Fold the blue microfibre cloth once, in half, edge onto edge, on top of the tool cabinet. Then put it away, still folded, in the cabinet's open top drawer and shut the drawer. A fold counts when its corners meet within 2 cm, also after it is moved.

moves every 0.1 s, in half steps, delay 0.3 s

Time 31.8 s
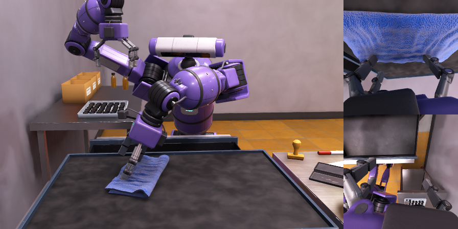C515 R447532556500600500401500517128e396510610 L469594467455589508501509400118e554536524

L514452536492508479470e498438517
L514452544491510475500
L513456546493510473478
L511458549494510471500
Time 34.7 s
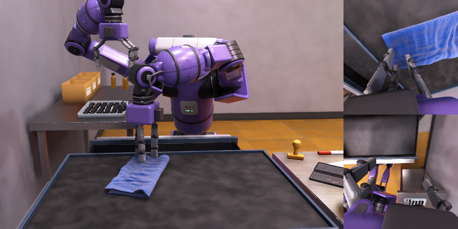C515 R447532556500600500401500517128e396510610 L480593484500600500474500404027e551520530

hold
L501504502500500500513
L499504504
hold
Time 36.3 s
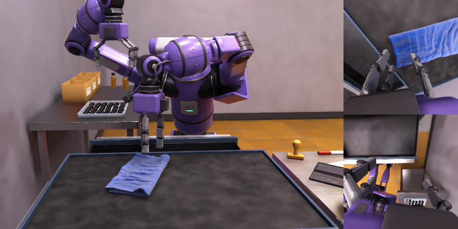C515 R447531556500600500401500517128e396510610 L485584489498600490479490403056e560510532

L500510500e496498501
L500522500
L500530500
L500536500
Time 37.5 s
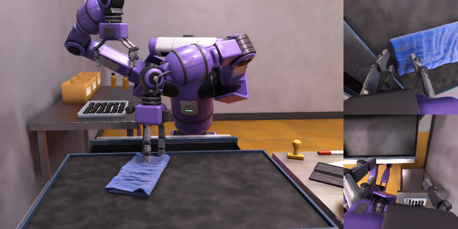C515 R447531556500600500401500517128e396510610 L485594489498599490478490403056e560514531

L497504488
L497508488500500500490
L497510488500500500493
L498512486500500500493
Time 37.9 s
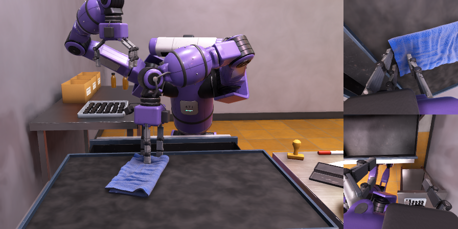C515 R447532556500600500401500517128e396510610 L484594486498599490479490403017e559515530

L499512490502500499493
L501510496502500499493
hold
hold
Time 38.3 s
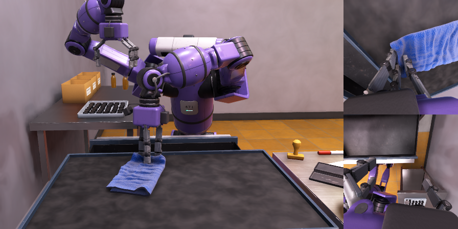C515 R447531556500600500401500517128e396510610 L483595484497599490479489403008e557517530

L501502498
L501492496
L498474494e491486506
L498454492502500499500
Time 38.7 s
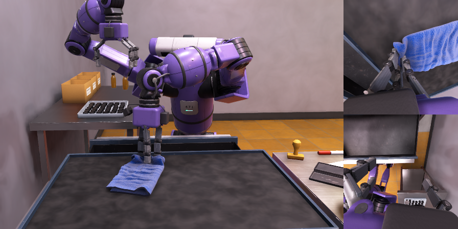C515 R447531556500600500401500517128e396510610 L483595484497599490479490403005e557517530

L497436488504500499500
L496428485508500498500
L494422479510500497500
L496424478510500497500
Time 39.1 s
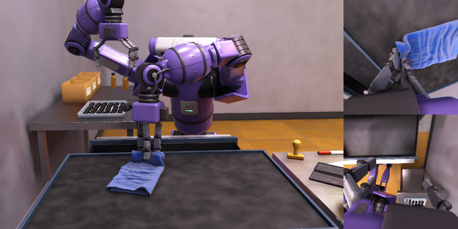C515 R447531556500600500401500517128e396510610 L483588482498600492479491403004e555514531

L496442486508500498495
L498464492
L498484494501500498500
hold
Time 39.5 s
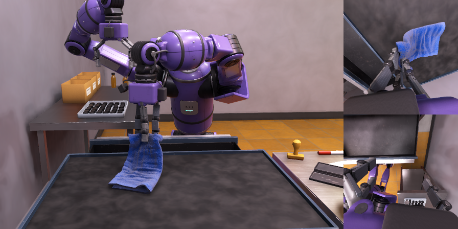C515 R447532556500600500401500517128e396510610 L482571478499600499479498402004e547514533

hold
L501500502500502500500
L501500502
hold
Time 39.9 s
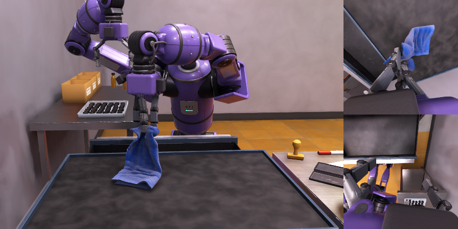C515 R447532556500600500401500517128e396510610 L482568477500600500479500402000e544515533

hold
hold
hold
hold
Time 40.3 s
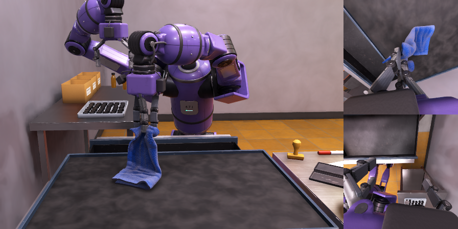C515 R447532556500600500401500517128e396510610 L482568477500600500478500402000e545515533

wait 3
L507500496500506500500
L516498489500514500500e509496502
L530498481500526500500e514496498
L540498479500536500500
L547500475500542500500
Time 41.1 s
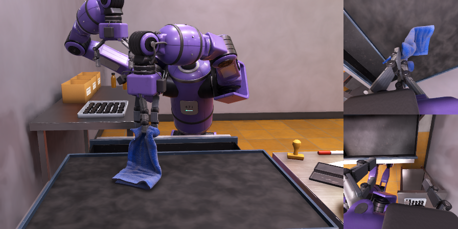C515 R447532556500600500401500517128e396510610 L484568476500600500473500404000e545515533

L549500474500546500500
L551500474500548500500
L550502478500548500500
L551502480500546500500
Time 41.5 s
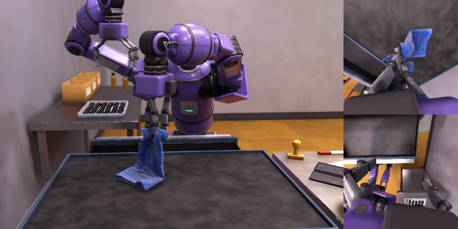C515 R447532556500600500401500517128e396510610 L493568471500600500445500416000e552515531

L545502484500544500500
L534502489499534498500e520498499
L523502494499520498500
L510498497500510500500
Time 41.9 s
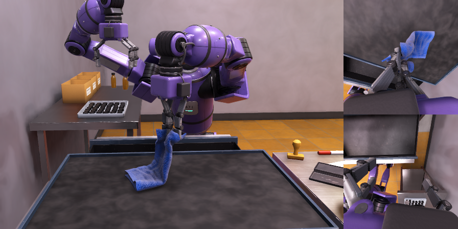C515 R447531556500600500401500517128e396510610 L503568467499600500422500437000e558517530

L504500499
hold
hold
hold
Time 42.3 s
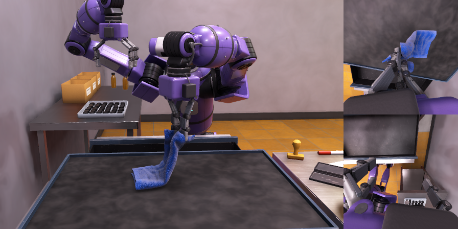C515 R447532556500600500401500517128e396510610 L507568465500600500414500448000e561517529

hold
L504506501501504496500
L513516503503510489500
L524528504507516481500
L532538502510520475500
L536544503511522472500
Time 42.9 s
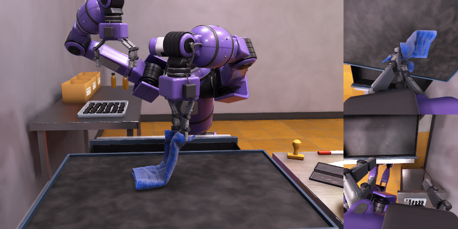C515 R447531556500600500401500517128e396510610 L508569466501600500414501449000e561517529

L536548505511520472500
L535548505509516473500
L532546504508512475500
L528544503509510479500
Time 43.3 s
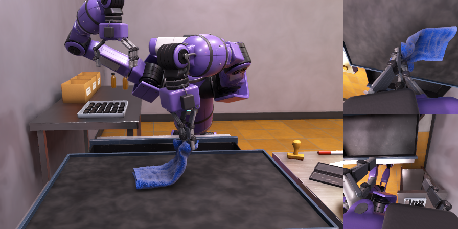C515 R447532556500600500401500517128e396510610 L515578466521598506409522464000e555523528

L523538502508508483500e483520498
L515528502506504490500
L511514501502502493510
L506506500501500498507
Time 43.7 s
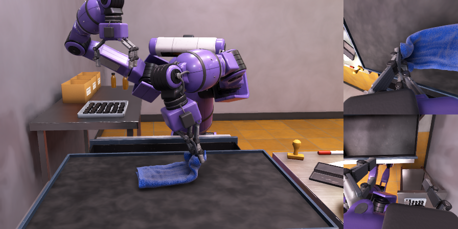C515 R447532556500600500401500517128e396510610 L522588467538592510412539474000e551529527

L500500500500500500515
L498496501
L498494501500500500527
L498494499
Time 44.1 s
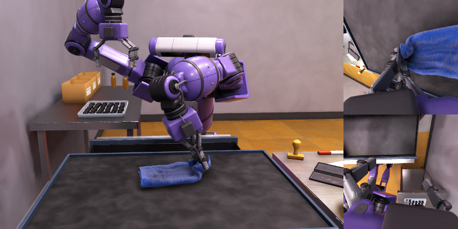C515 R447531556500600500401500517128e396510610 L524591467542590512413543476000e550530526

L498496499500500500514
L498496501
L498494501500500500512
L496482499498500507500
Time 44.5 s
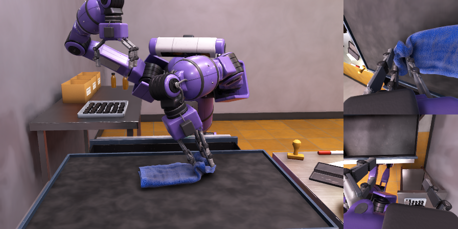C515 R447531556500600500401500517128e396510610 L523589467542590511413543476029e549530527

L491468496497502511505
L493454498495500520500
L500450500493500527507
L519454501491500534500e602450509
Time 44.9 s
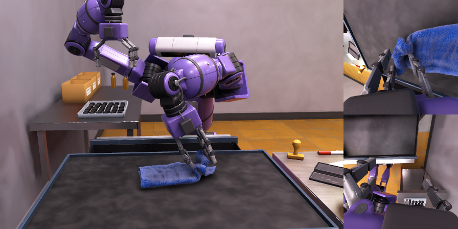C515 R447532556500600500401500517128e396510610 L522587467539592510412540476049e551527527

L535466507492500538503e624456514
L536478509492500533500
L526488505494500522500
L511494503499500511500
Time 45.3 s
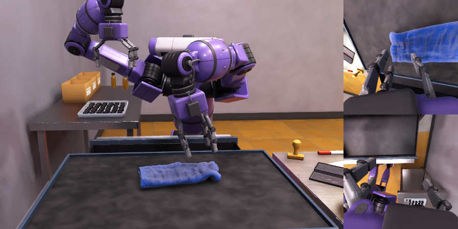C515 R447532556500600500401500517128e396510610 L524577467519598504405520475061e571518529

L502498501501500504500
hold
hold
L495510497500506500497
